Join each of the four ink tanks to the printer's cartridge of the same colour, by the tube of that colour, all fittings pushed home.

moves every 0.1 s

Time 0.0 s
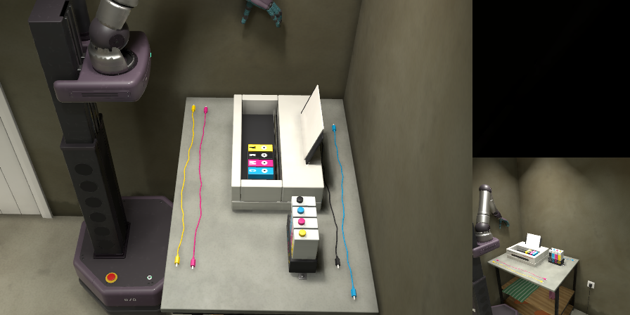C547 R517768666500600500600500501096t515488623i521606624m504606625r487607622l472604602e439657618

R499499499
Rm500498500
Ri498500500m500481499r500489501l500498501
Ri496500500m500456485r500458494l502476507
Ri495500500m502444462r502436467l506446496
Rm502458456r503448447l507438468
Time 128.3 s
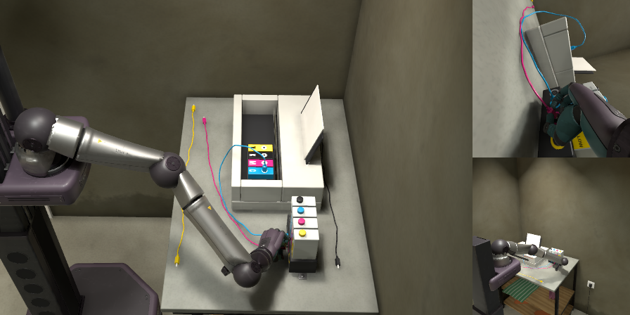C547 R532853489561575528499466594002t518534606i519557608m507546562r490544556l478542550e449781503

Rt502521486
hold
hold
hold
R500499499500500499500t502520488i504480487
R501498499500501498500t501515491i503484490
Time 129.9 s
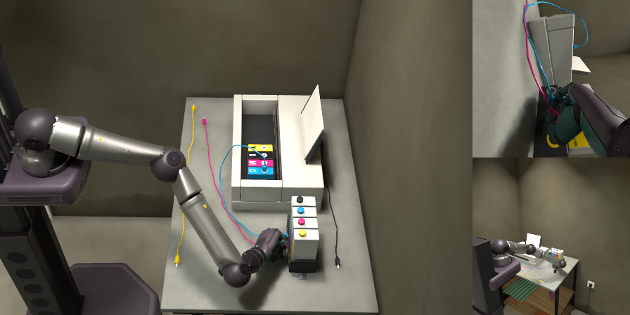C547 R533851489573565522501466594003t519533607i519557608m507546562r490544556l478542550e449781508

Rm500499501r500499500l500499501
hold
R501498500t500510495i502489494m500499502r500499502l501499502
R502498499t501518489i504482488
R503497499t502524484i505477482r500500501
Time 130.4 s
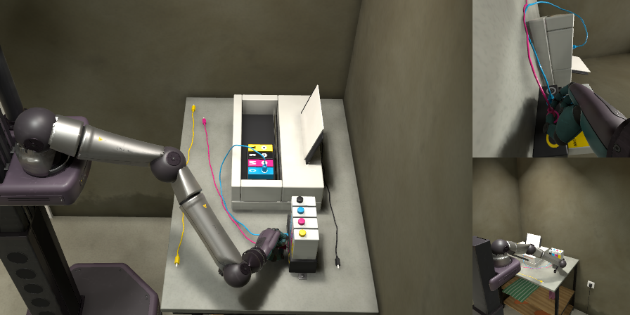C547 R533851489573564522501466594003t518533607i518557608m507544564r490542558l478541552e449781508

R504496498m500500499r500500499l500500499
R504497497t502525484l500501499
R505498495i505477483m500501499r500501498
R505500495
R506501496
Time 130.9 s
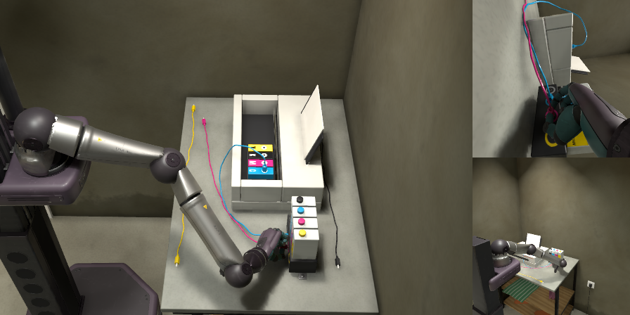C547 R533851488573564523501466594002t519534607i519557608m507545563r490543556l478542551e449781507

R507502497
R507502498
R507501500
R505499500
R506498499
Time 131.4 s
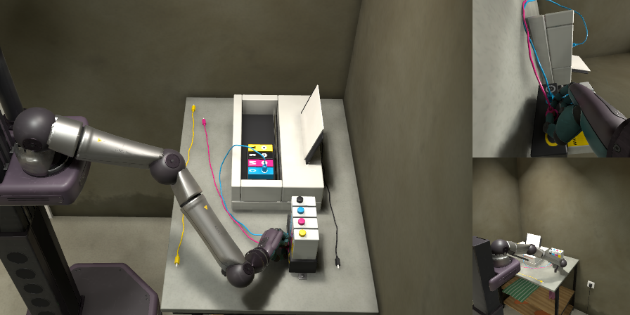C547 R535851489573564523501466594002t519534607i519558608m507545563r490543556l478542551e449781506

R506497498
R507497496
R507497495
R507499495
R507500495
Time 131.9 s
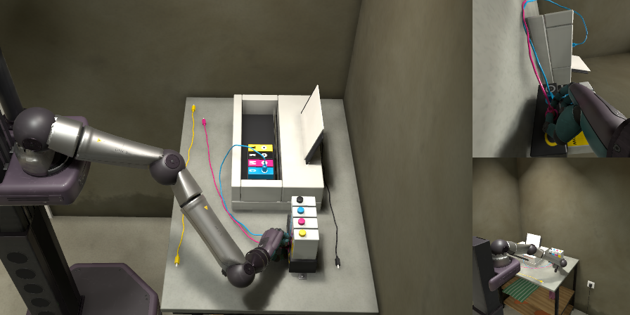C547 R535851488573565523501466594002t519534607i519558608m507545563r490543556l478542551e449781505

R507501496
R508502498
R508501498
R508500498
R507499497
hold
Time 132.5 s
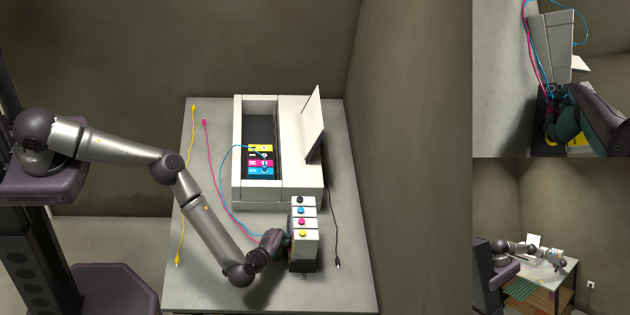C547 R535851488573564523501466594002t519534606i519558608m507545563r490543556l478542551e449781505

hold
R505499497500501499500t501519489i503481488m500500499
Rt500507497i501493497m500500499
R504499497t500499500i500501500m500500501
Rt499496501i499503500m500500501
Rt499494502i499505500
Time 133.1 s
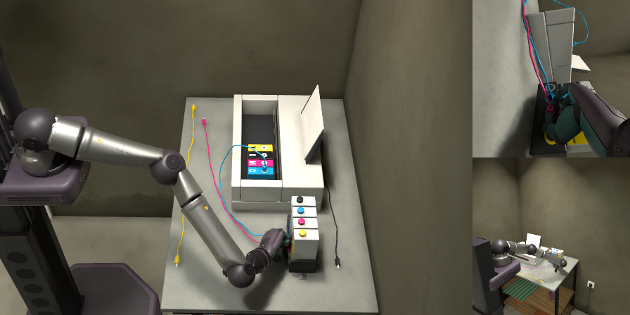C547 R536851488574563522501466594004t520533606i519560608m507545564r490543556l478542551e449781505

Rt498491501i498509499m500499504r500498503l500498503
Rt499496500m500498507r500499503l500498504
Ri499504500m500498508r500498506l500498508
Rt499501499i500500501m499500506r500499503l500499507
Ri500499500m499500504l499499506
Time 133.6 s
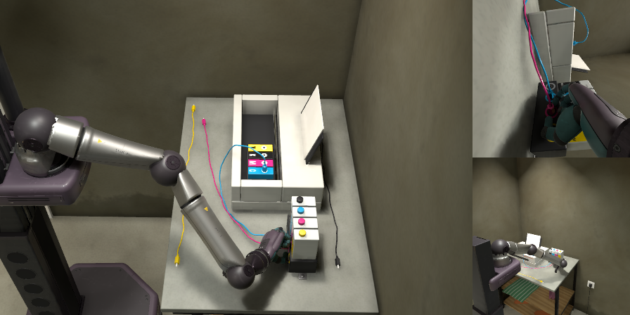C547 R536851487575563522501466594013t518527607i517568608m507543572r490541562l479539557e449781505

Ri500499500r500500502l499500506
Rm500500501l499500506
Rr500500502l499501506
R502498502t500499500i500501500r500500502
R501496502
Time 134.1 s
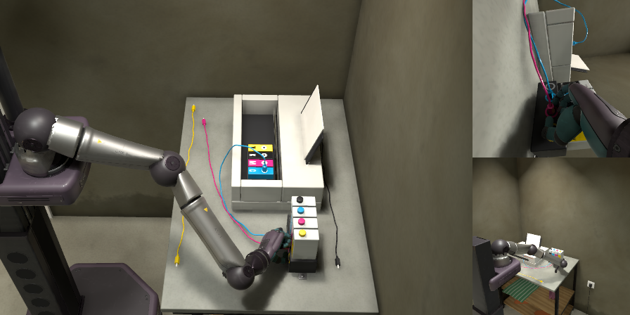C547 R536851487575563522501465594013t517527606i517567608m506543574r490541565l479538563e449781505

R500491502r500499501l499501502
R496483501499501503500l499501501e503492517
R490475500499503505500
R481465499499508509500l500501500
R472458498499512512500l501500498
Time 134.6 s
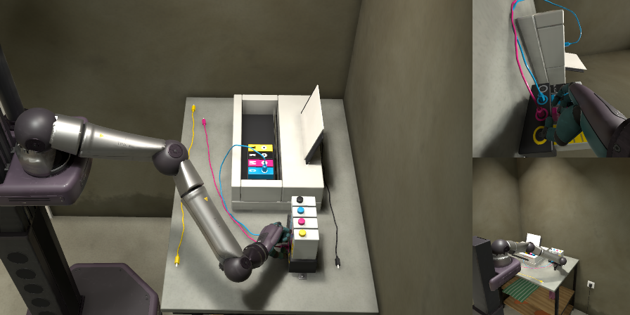C547 R533843487572567518507467594014t517526606i517568608m506543574r490540566l478539564e451776514

R465453502499515515500l501500497
R461451508499516516500l501499497e494464561
R460451519500515515500l501500498
R462452528500513513500l500500498
R464454535501511511500l500500499
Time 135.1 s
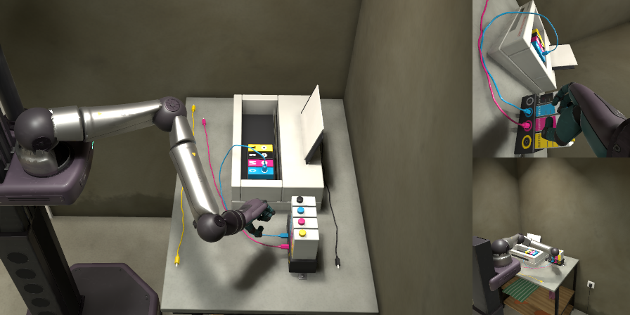C547 R516822492558581503535472589014t517526606i517568608m506543574r490540566l479539560e448760541

R466454539501509510500l500500499e473465555
R466454540502508509500e468464554
R466454541502508508500
R467457541502508508500e458465549
R468462543502508509500e453467546
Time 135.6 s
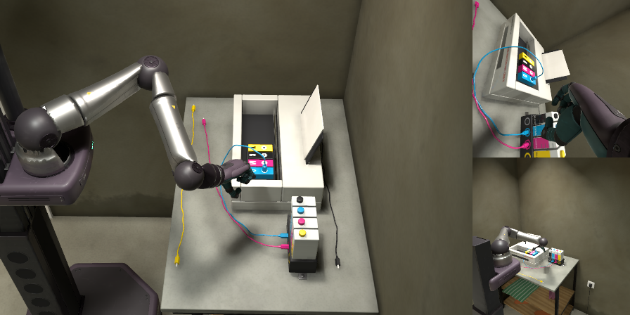C547 R501802510547588497550476583014t517526606i517568608m506543574r490540566l479539560e433743565

R472475545503509509500e450474542
R475489548504510509500e447480539
R480507551504511510500e446488535
R484520554505511510500e447493531
R486529556505511510500e450498525
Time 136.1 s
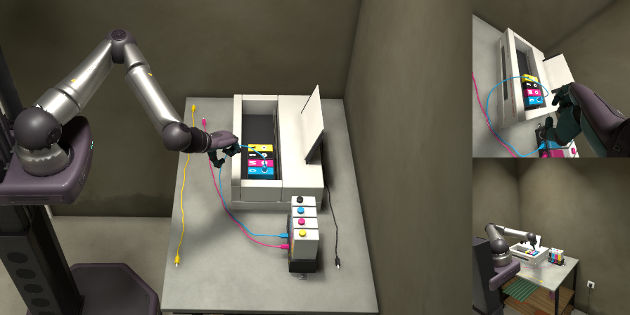C547 R490800532533594496566480572014t517526606i517568608m506543574r490540566l479539560e410735582

R486532557506511510500e452498521
R486532558506512510500e455497516
R487532558506512509500e460495512
R487532557506512509500e465495509
R487533557506511509500e471495507
